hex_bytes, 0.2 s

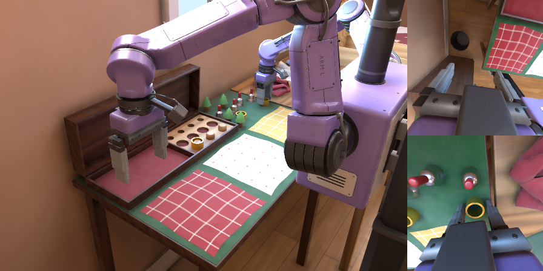R 258 666 1435, 0 100 0, 61 0 79, 52. L -120 425 611, 0 100 0, 61 0 79, 94. Base. Camera 692, 0 51 86, 100 0 0

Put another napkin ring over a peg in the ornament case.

8037FE827800800800730800800800800800800000800800800
